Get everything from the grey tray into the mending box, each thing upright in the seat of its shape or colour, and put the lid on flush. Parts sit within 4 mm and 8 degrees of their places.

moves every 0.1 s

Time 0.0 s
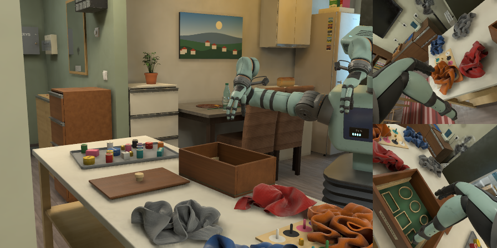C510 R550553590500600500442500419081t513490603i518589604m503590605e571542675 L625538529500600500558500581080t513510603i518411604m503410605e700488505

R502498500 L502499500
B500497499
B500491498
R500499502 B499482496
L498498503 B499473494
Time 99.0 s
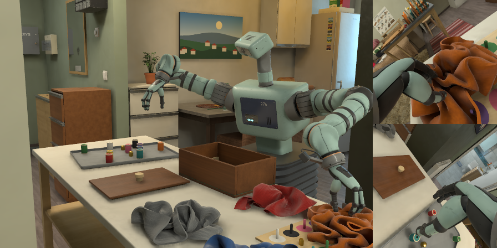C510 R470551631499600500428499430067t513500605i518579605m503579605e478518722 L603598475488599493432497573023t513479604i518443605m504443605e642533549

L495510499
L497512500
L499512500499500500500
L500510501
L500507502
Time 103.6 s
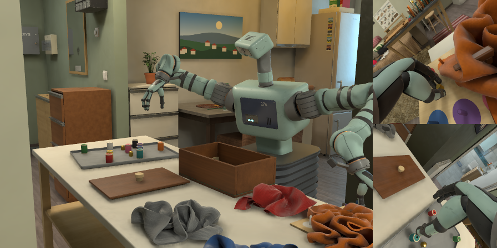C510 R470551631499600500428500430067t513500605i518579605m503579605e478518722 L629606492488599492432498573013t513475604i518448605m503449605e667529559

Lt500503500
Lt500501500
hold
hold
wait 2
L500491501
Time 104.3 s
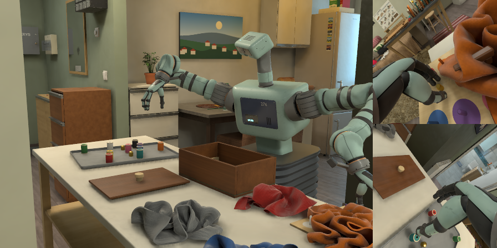C510 R470551631499600500428500430067t513500605i518579605m503579605e478518722 L629606492488599492432498573023t512478604i518443605m503443605e667529559

L499483500
L494474497501502499500
L488468493502505497500
L481475489502507496500
L476486486503509495500
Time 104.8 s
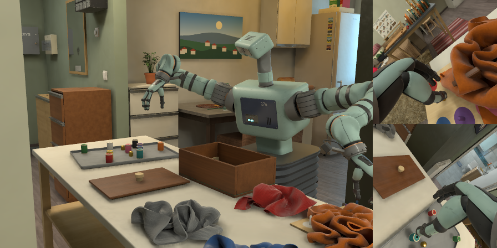C510 R470551632499600500428499430067t513500605i518579605m503579605e478518722 L622593488492600496438498578023t512478604i518443605m503443605e665527559

L475493485503509494500
L478497486502508495500
L484498491501506497500
L490498495500504498500
L495497498
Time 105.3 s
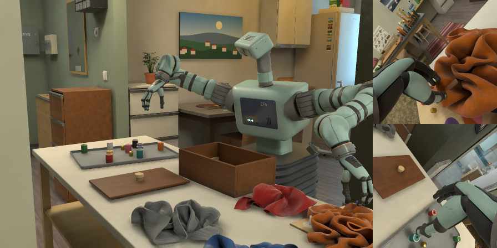C510 R470551631499600500428499430067t513500605i518579605m503579605e478518722 L613593482500600500447500585023t512478604i518443605m503443605e655530553

hold
hold
hold
L500504502e495500498
L499508502500500499500e493502497
L500511501e492504496
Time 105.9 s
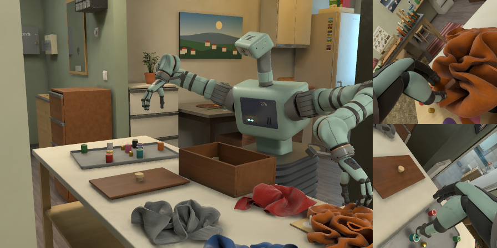C510 R470551631499600500428499430067t513500605i518579605m503579605e478518722 L613595482500600500447500585023t512478604i518443605m503443605e653530553

L500513501
L500511501
L501507502
L501503502
hold
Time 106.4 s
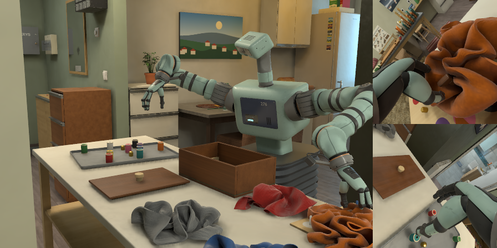C510 R470551631499600500428500430067t513500605i518579605m503579605e478518722 L613601482500600500447500585023t512478604i518443605m503443605e652531552

L500498501
Lt500497500i500503500m501503500
Lt500494500i500506500m501505500
Lm500505500
Lt500495500i500506500m500505500
Lt500496500i500506500m500505500
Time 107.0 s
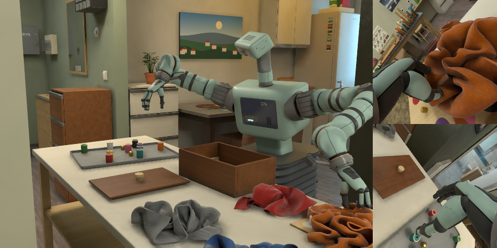C510 R470551631499600500428500430067t513500605i518579605m503579605e478518722 L613601482500600500447500585012t513473605i518449606m503448605e652531552

Lt500496500i500506500m500505500
Lt500499499i500503499m500501499
Lt501494498i499505498m500501499
Lt501488496i499507497m500503498
Lt501485495i499509496m500504498
Lt501486495
Li499509496m500504498
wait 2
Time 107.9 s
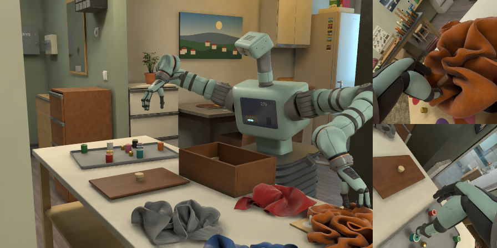C510 R470551631499600500428500430067t513500605i518579605m503579605e478518722 L613601482500600500447500585007t512471604i517451605m503451605e652531552

L503496503
L506495505
L510495508
L514495510
L516494512
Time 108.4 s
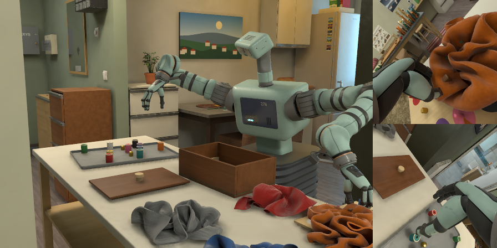C510 R470551631499600500428500430067t513500605i518579605m503579605e478518722 L617600485501600500447501585007t512471604i517451605m503451605e657530554

L517492513
L516489512
L513486510
L510482508
L508479507
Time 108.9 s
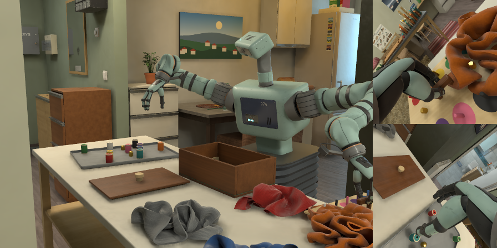C510 R470551631499600500428500430067t513500605i518579605m503579605e478518722 L625594490500600500447501585007t512471604i517451605m503451605e666527559

L506478505
L504479503
L502483503
L501487502
hold
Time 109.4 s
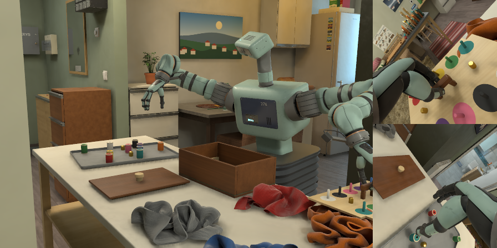C510 R470551631499600500428500430067t513500605i518579605m503579605e478518722 L627585491500600500447500585007t512471604i517451605m503451605e669525562

hold
hold
L499494506
L497491510
L493488515
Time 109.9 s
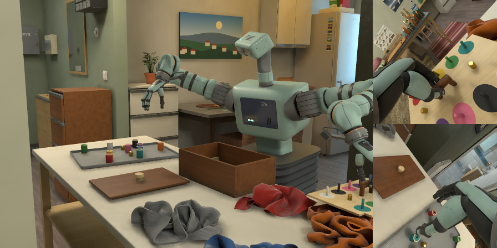C510 R470551631499600500428500430067t513500605i518579605m503579605e478518722 L626584493500600500447500585007t512471604i517451605m503451605e670525562

L489485521
L484482527500501500500
L480481531500503500500
L475481533500506500500
L472482535500509500500
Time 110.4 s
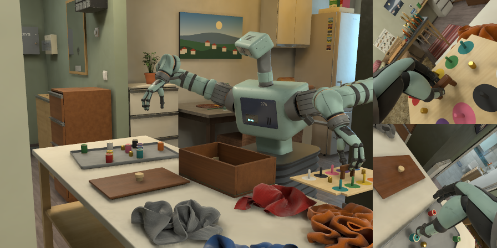C510 R470551631499600500428500430067t513500605i518579605m503579605e478518722 L617576507500600499452501588007t512471604i517451605m503451605e672523564

L470483535500512500500
L469485534500514500500
L470487532500515500500
L471489530500516500500
L472491528500516501500
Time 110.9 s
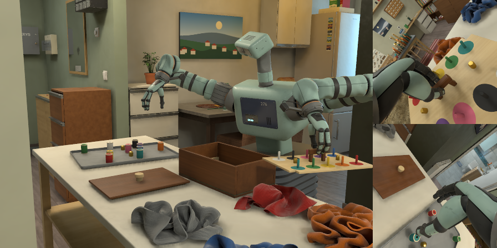C510 R470551631499600500428500430067t513500605i518579605m503579605e478518722 L600569525500600497476503597007t512471604i517451605m503451605e669522563

L472492526500516501500
L473492525500516500500
L474493524500516501500e488494495
L475494524500516501500
L475494523499515501500
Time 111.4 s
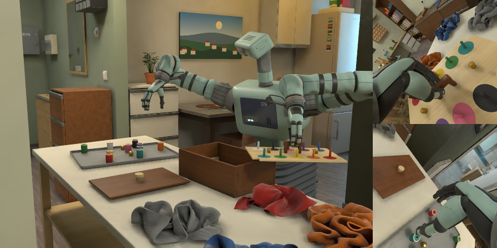C510 R470551631499600500428500430067t513500605i518579605m503579605e478518722 L586566539498600497506503600007t512471604i517451605m503451605e663520560

L475496522499515501500t500487496
L475496522500516501500
L475496522500516501500
L475497522500515501500
L474498521500515501500
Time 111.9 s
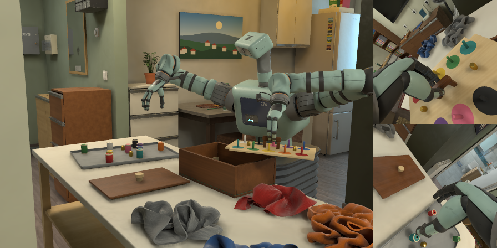C510 R470551631499600500428500430067t513500605i518579605m503579605e478518722 L571565550496600496535505594007t511471604i517451605m503450605e654519556

L474498521499516501500
L473499522499516501500
L472499523500515502500
L471500523500515502500
L470501523500516501500
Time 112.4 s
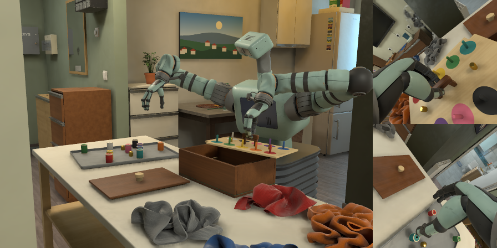C510 R470551632499600500428500430067t513500605i518579605m503579605e478518722 L556566562494600496561507579007t511471604i517451605m503450605e642519553

L470502524500515501500
L471503523500514502500
L474503520500511502500e473502498
L478502516500509501500e476502499
L484501512500506501500
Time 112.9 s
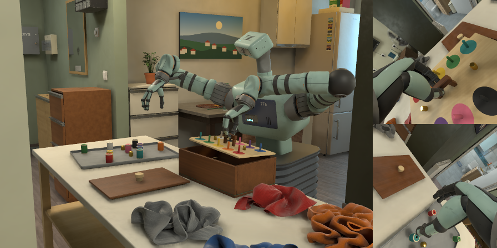C510 R470551632499600500428499430067t513500605i518579605m503579605e478518722 L540568574492600498578508562007t511471604i517451605m503450605e626520551

L490500508500504501500
L496499505
Lt502486495i501509497
hold
hold
